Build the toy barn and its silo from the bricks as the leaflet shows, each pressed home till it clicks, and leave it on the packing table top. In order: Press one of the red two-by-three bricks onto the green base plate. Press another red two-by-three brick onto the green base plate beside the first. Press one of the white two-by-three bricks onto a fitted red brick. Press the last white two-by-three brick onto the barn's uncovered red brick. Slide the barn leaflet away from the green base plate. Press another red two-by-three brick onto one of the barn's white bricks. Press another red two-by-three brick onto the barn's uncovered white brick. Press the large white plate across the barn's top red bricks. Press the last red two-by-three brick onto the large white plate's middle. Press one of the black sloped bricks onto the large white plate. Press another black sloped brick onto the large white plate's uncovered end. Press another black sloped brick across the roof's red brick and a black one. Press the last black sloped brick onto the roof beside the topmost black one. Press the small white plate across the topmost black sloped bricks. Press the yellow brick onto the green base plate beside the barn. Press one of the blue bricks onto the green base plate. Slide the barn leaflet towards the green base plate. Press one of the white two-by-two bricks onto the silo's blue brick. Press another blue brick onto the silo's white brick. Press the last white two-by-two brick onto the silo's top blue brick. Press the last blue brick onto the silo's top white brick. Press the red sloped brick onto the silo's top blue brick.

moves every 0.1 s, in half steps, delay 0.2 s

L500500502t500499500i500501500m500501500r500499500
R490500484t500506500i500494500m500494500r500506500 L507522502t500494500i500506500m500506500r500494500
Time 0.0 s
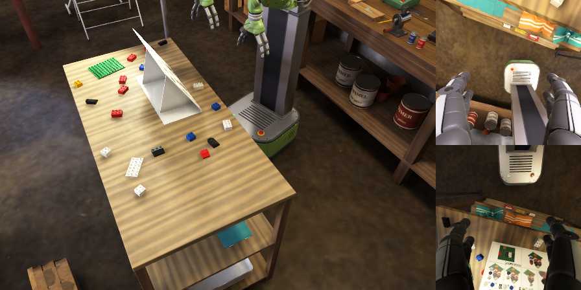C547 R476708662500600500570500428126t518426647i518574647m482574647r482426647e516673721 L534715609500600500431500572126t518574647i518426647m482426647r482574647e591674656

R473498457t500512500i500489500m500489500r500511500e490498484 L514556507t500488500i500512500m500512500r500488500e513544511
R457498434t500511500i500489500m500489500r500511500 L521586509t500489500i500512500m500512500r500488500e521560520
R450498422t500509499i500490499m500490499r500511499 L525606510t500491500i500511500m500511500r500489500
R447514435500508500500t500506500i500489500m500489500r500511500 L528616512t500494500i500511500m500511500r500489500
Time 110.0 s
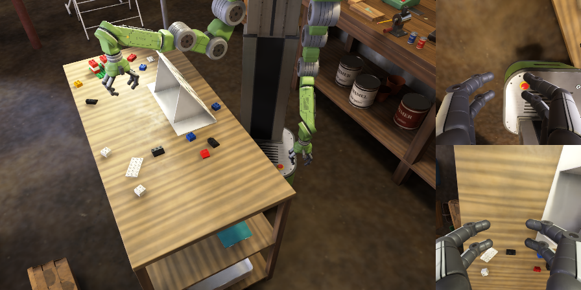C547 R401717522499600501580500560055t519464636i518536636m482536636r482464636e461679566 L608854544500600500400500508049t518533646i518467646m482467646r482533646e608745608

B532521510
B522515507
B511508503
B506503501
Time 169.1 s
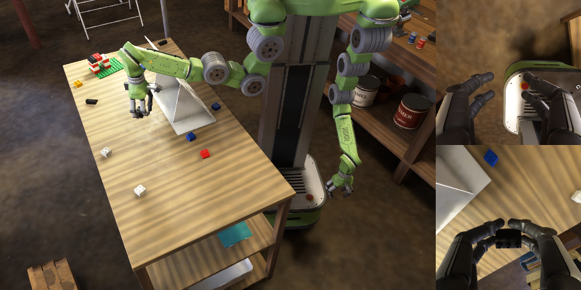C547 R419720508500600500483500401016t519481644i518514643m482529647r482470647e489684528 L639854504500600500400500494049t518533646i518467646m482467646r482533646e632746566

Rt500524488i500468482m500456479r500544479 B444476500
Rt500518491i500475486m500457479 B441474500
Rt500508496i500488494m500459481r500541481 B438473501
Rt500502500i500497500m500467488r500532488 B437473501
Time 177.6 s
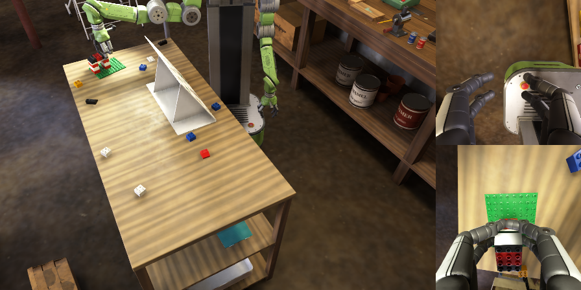C547 R343745647499600501566501425000t518492640i518502637m482528646r482471646e416698669 L567854647500600500400500494049t518533646i518467646m482467646r482533646e561746709

Rt500493503i500508504m500479494r500521494
Rt500487505i500516507m500490498r500511498
Rt500489504m500489498
Rt500505498i500494497m500473491r500527491
Rt500521490i500474485m500459481r500541481
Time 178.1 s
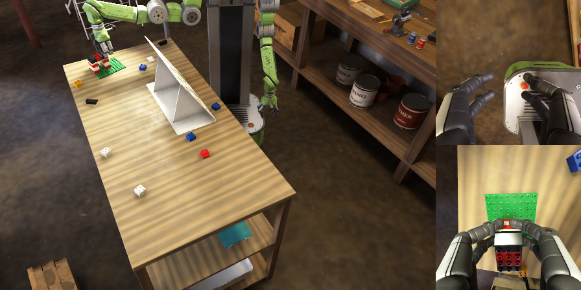C547 R343745647499600501566501425018t518481645i518515644m482529647r482470647e416698669 L567854647500600500400500494049t518533646i518467646m482467646r482533646e561746709

Rt500522489i500472483m500457479r500543479
Rt500512494i500483491r500543480
Rt500506497i500492496m500462484r500538484
Rt500499500i500501501m500471490r500529490
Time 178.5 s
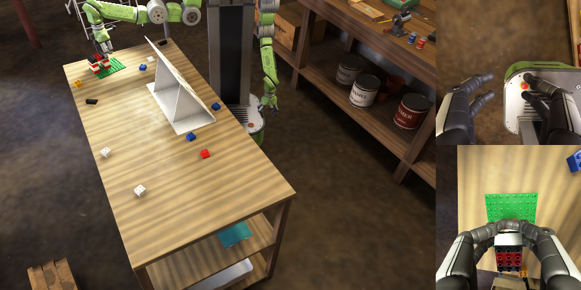C547 R343745647499600501566501425000t518491640i518502638m482528646r482471646e416698669 L567854647500600500400500494049t518533646i518467646m482467646r482533646e561746709

Rt500492502i500510504m500481495r500519495
Rt500486505i500518507m500492499r500508499
Rt500487505i500518507m500494499r500506499
Rt500503499i500497499m500477493r500523493
Rt500519491i500475487m500462484r500538484
Rt500524489i500468482m500457480r500544480
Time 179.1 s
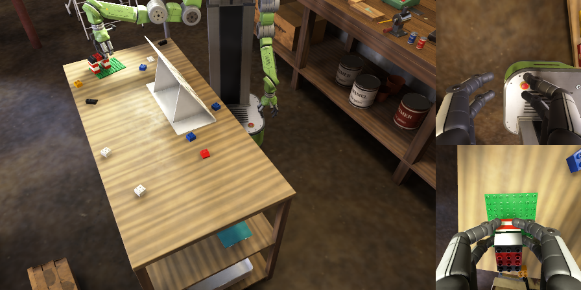C547 R343745647499600501566501425024t518478645i518519645m482529647r482470647e416698669 L567854647500600500400500494049t518533646i518467646m482467646r482533646e561746709

Rt500515493i500479488r500543480
Rt500506498i500491496m500462484r500539484
Rt500500501i500500501m500470490r500530490
Rt500493503i500508505m500480495r500520495
Rt500487504i500517506m500491498r500510498
Rt500486504i500519506m500494499r500506499
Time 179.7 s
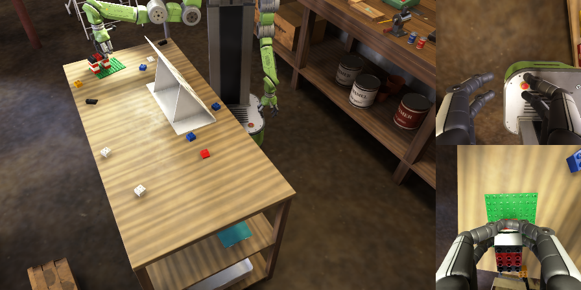C547 R343745647499600501566501425000t518490641i518503639m482528646r482471646e416698669 L567854647500600500400500494049t518533646i518467646m482467646r482533646e561746709

Rt500502499i500498498m500477493r500523493
Rt500518492i500476488m500462484r500538485
Rt500524489i500468483m500457480r500544480
Rt500516493i500479488r500543480
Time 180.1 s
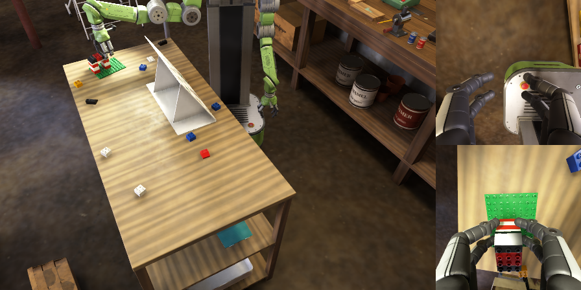C547 R343745647499600501566501425006t518487642i518509641m482528646r482471646e416698669 L567854647500600500400500494049t518533646i518467646m482467646r482533646e561746709

Rt500507497i500491495m500462483r500539483
Rt500500501i500500501m500470490r500530490
Rt500493503i500509505m500480495r500520495
Rt500487504i500518507m500491498r500510498
Rt500486504i500519506m500494499r500506499
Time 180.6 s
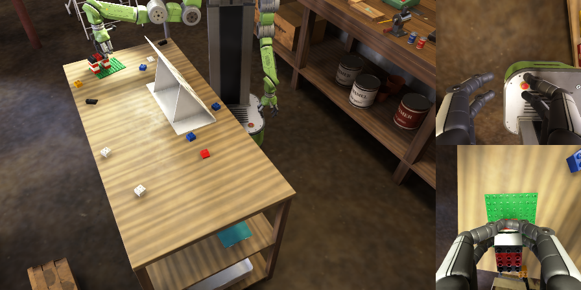C547 R343745647499600501566501425000t518489642i518504639m482528646r482471646e416698669 L567854647500600500400500494049t518533646i518467646m482467646r482533646e561746709

Rt500502499i500498498m500477493r500523493
Rt500518492i500476487m500462484r500538484
Rt500524488i500468482m500457479r500544479
Rt500516492i500479488r500543480
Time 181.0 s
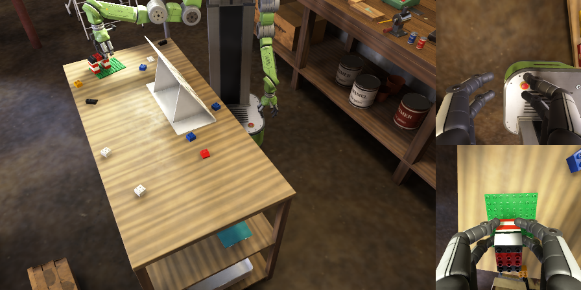C547 R343745647499600501566501425000t518491640i518504638m482528646r482471646e416698669 L567854647500600500400500494049t518533646i518467646m482467646r482533646e561746709

Rt500508496i500490495m500460482r500540482
Rt500501500i500499501m500469489r500532489
Rt500494503i500507505m500478494r500522494
Rt500488505i500516507m500489498r500512498
Rt500486505i500519507m500494499r500506499
Rt500501499i500499499m500477493r500523493
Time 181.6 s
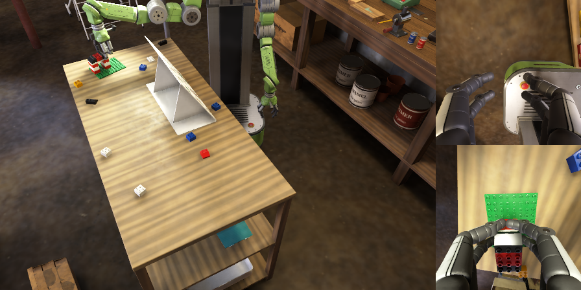C547 R343745647499600501566501425006t518486643i518508641m482529646r482471646e416698669 L567854647500600500400500494049t518533646i518467646m482467646r482533646e561746709

Rt500517492i500477488m500463484r500538484
Rt500524488i500469482m500457479r500544479
Rt500515493i500479488r500543480
Rt500507497i500491495m500462483r500539483
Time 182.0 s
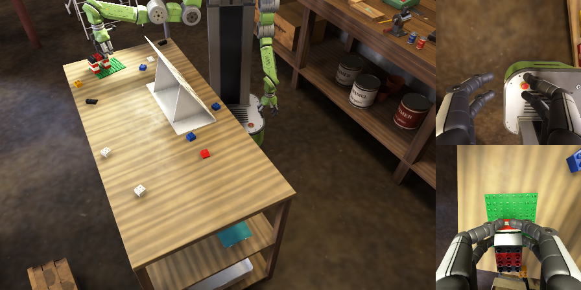C547 R343745647499600501566501425000t518491640i518502638m482528646r482471646e416698669 L567854647500600500400500494049t518533646i518467646m482467646r482533646e561746709

Rt500500501i500500501m500471490r500530490
Rt500493503i500509505m500480495r500520495
Rt500487504i500518507m500491498r500510498
Rt500486504i500519506m500494499r500506499
Rt500502499i500498498m500477493r500523493
Rt500518492i500476487m500462484r500538484
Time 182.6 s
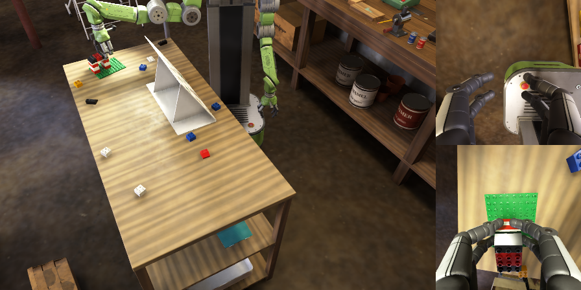C547 R343745647499600501566501425021t518480644i518516644m482529646r482470647e416698669 L567854647500600500400500494049t518533646i518467646m482467646r482533646e561746709

Rt500524488i500468482m500457479r500544479
Rt500516493i500479489r500543480
R500500500t500506497i500491496m500462483r500539483
Rt500500501i500500502m500471490r500530490
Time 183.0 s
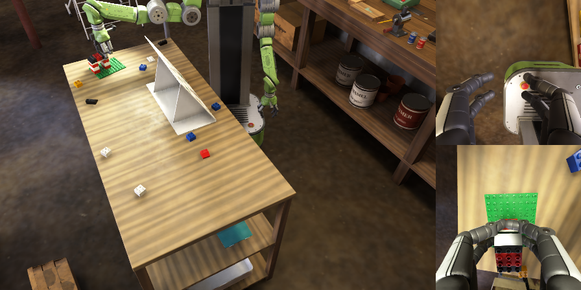C547 R343745647500600501566501425000t518492640i518502637m482528646r482471646e416698669 L567854647500600500400500494049t518533646i518467646m482467646r482533646e561746709

Rt500493503i500509505m500480495r500520495
R502500501t500487504i500518507m500491498r500510498
Rt500486504i500519506m500494499r500506499
Rt500502499i500498498m500477493r500523493
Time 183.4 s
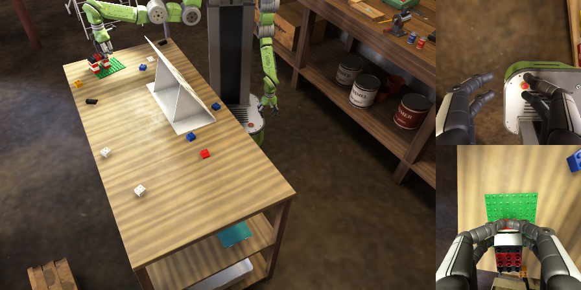C547 R343745647499600501566501425008t518485643i518509642m482529646r482470647e416698669 L567854647500600500400500494049t518533646i518467646m482467646r482533646e561746709

Rt500518492i500476487m500462484r500538484
Rt500524489i500468483m500457480r500544480
Rt500516493i500479489r500543480
Rt500506497i500491496m500462483r500539483
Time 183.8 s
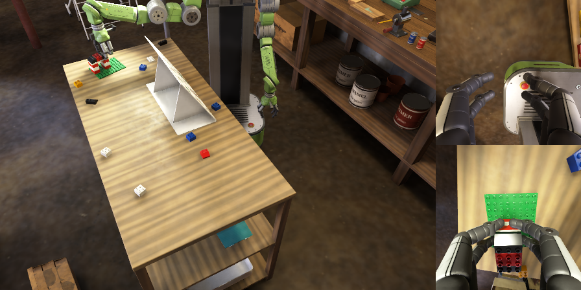C547 R343745647499600501566501425000t518492640i518502637m482528646r482471646e416698669 L567854647500600500400500494049t518533646i518467646m482467646r482533646e561746709

Rt500500501i500500501m500471489r500530489
Rt500493503i500509505m500480495r500520495
Rt500487504i500518507m500491498r500510498
Rt500486504i500519506m500494499r500506499
Rt500502499i500498498m500477493r500523493
Rt500518492i500476487m500463484r500538484
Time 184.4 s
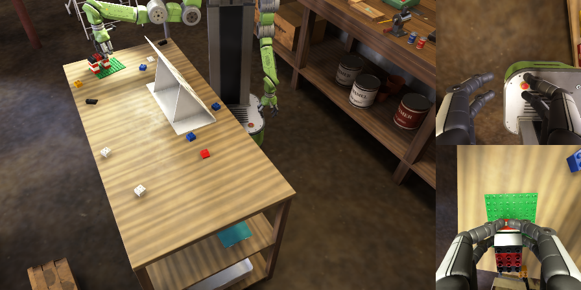C547 R343745647499600501566501425015t518482644i518513643m482529647r482470647e416698669 L567854647500600500400500494049t518533646i518467646m482467646r482533646e561746709

Rt500524489i500468483m500457480r500544480
Rt500516493i500479489r500543480
Rt500506497i500491496m500462483r500539483
Rt500500501i500500501m500471490r500530490
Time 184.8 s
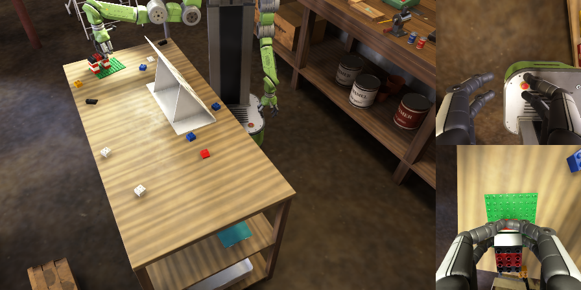C547 R343745647499600501566501425000t518491640i518502638m482528646r482471646e416698669 L567854647500600500400500494049t518533646i518467646m482467646r482533646e561746709

Rt500493503i500509505m500480495r500520495
Rt500487504i500518507m500491498r500510498
Rt500486504i500519507m500494499r500506499
Rt500502499i500498499m500477493r500523493
Rt500519492i500476487m500463484r500538484
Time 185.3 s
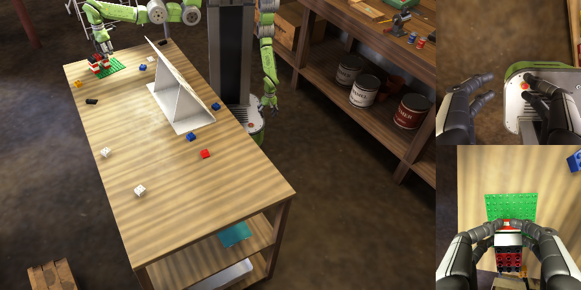C547 R343745647499600501566501425024t518478645i518519645m482529646r482470647e416698669 L567854647500600500400500494049t518533646i518467646m482467646r482533646e561746709

Rt500524489i500468482m500457480r500544480
Ri500478488r500543480
Rt500508496i500489494m500460481r500541481
R502498501t500501499i500497499m500467487r500534487
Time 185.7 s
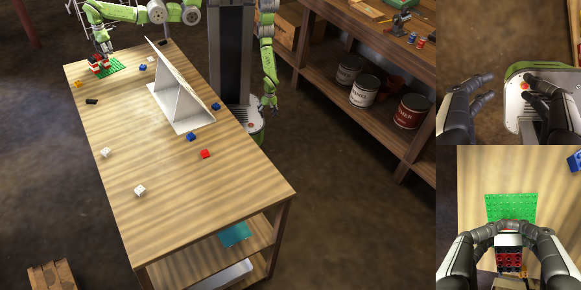C547 R343745647499600501566501425000t518491640i518502638m482528646r482471646e416698669 L567854647500600500400500494049t518533646i518467646m482467646r482533646e561746709

R502494501t500485504i500517506m500487496r500514496
Rt500471506i500535509m500506500r500495500
Rt500471505i500536508m500510500r500491500
R500496500t500482502m500511500r500490500
R500494500i500510500m500507500
R502474500t500499501i500503500m500502501r500497501
